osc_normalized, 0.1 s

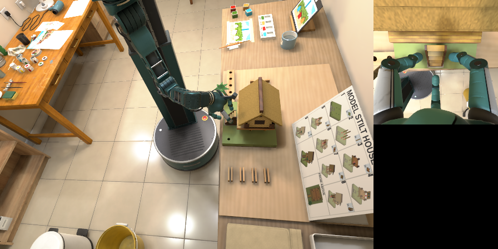R 368 289 97, 12 36 -93, 68 -71 -18, 63, tips 0 -40 152, 35 20 153, -34 20 152. Base. Camera 936 177 975, -55 -8 -83, 17 96 -20

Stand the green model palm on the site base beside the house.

[-0.004, -0.015, 0.036, 0.000, 0.000, 0.000, 0.15, 0.000, 0.000, 0.000, 0.000, 0.000, 0.000, 0.000, 0.000, 0.000, 0.000, 0.000, 0.000]
